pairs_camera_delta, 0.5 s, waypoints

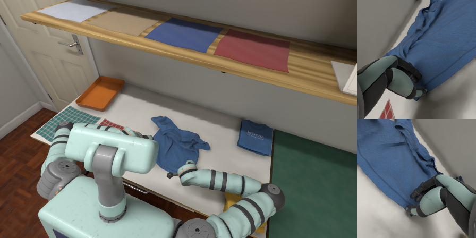R 46 261 888, -5 67 74, 28 -70 66, 15, tips 12 24 105, 18 51 106, 3 53 105. L -160 154 972, -5 68 74, -67 52 -53, 17, tips 12 -23 104, 18 -53 105, 3 -52 105. Base. Camera 1641, 5 -67 -74

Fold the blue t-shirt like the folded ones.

R: position x=+2 y=-3 z=+6 rotation rx=-0.1 ry=+0.0 rz=+0.0 grip=-15 thumb thumb_x=+0 thumb_y=+9 thumb_z=+0 index index_x=+0 index_y=-12 index_z=-1 middle middle_x=+0 middle_y=-8 middle_z=+0 | L: position x=+4 y=-2 z=+5 rotation rx=+0.0 ry=+0.0 rz=+0.1 grip=-14 thumb thumb_x=+1 thumb_y=-6 thumb_z=+0 index index_x=+0 index_y=+8 index_z=+0 middle middle_x=+0 middle_y=+8 middle_z=+0 | base forward=+0 left=+0 turn_left=+0.0
